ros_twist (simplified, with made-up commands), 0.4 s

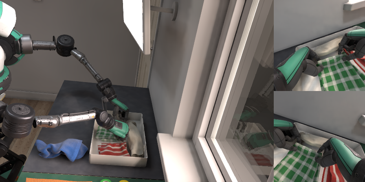R 683 -66 31, -1 43 -91, 100 1 0, 4, tips 15 34 124, 16 61 125, 6 44 70, -10 41 63, -21 39 57. L 684 33 31, -2 -42 -91, -100 -1 2, 2, tips 15 -35 124, 16 -59 125, 7 -44 70, -10 -40 63, -21 -40 56. Base. Camera 625 -1134 808, 9 89 -44, 99 -4 13

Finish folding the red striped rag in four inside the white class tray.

right_twist: {linear: {x: 0.024, y: 0.001, z: 0.008}, angular: {x: 0.00, y: -0.27, z: 0.00}}
right_gripper: {position: 0.009}
right_thumb: {thumb_x: 0.001, thumb_y: -0.008, thumb_z: 0.001}
right_index: {index_x: 0.000, index_y: 0.006, index_z: 0.001}
right_middle: {middle_x: -0.001, middle_y: -0.001, middle_z: 0.003}
right_ring: {ring_x: 0.000, ring_y: -0.001, ring_z: 0.005}
right_little: {little_x: 0.000, little_y: 0.000, little_z: 0.000}
left_twist: {linear: {x: 0.024, y: 0.001, z: 0.007}, angular: {x: -0.01, y: -0.27, z: 0.00}}
left_gripper: {position: 0.011}
left_thumb: {thumb_x: 0.001, thumb_y: 0.010, thumb_z: 0.000}
left_index: {index_x: -0.001, index_y: -0.013, index_z: -0.001}
left_middle: {middle_x: -0.002, middle_y: 0.000, middle_z: 0.008}
left_ring: {ring_x: 0.000, ring_y: 0.001, ring_z: 0.003}
left_little: {little_x: -0.001, little_y: 0.000, little_z: 0.008}
cmd_vel: {linear: {x: 0.000, y: 0.000}, angular: {z: 0.000}}
